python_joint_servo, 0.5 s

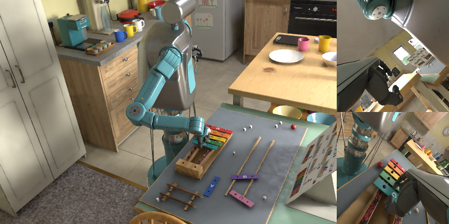R joints -39 46 37 115 92 -80 -76, 229 -408 51, -3 1 -100, 37 93 0, 12, tips 18 28 107, 17 64 108, 6 45 63. L joints -58 5 54 127 139 -76 -98, 159 321 182, 59 -49 -64, -49 41 -76, 19, tips 16 -23 106, 17 -71 108, 7 -44 74. Torso joints 328. Base. Camera 368 -1693 1098, -19 82 -54, 98 17 -9
right.servo_j([-0.676, 0.797, 0.639, 2.008, 1.609, -1.388, -1.330])
right.gripper.move(0.012)
right.move_thumb(0.018, 0.028, 0.107)
right.move_index(0.017, 0.064, 0.108)
right.move_middle(0.006, 0.045, 0.063)
left.servo_j([-1.020, 0.087, 0.950, 2.220, 2.418, -1.332, -1.703])
left.gripper.move(0.019)
left.move_thumb(0.016, -0.023, 0.106)
left.move_index(0.017, -0.071, 0.108)
left.move_middle(0.007, -0.044, 0.074)
torso.move(0.328)
base.move(0.000, 0.000, 0.000)

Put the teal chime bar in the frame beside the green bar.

right.servo_j([-0.672, 0.793, 0.627, 1.999, 1.603, -1.380, -1.339])
right.gripper.move(0.013)
right.move_thumb(0.018, 0.026, 0.107)
right.move_index(0.017, 0.065, 0.108)
left.gripper.move(0.020)
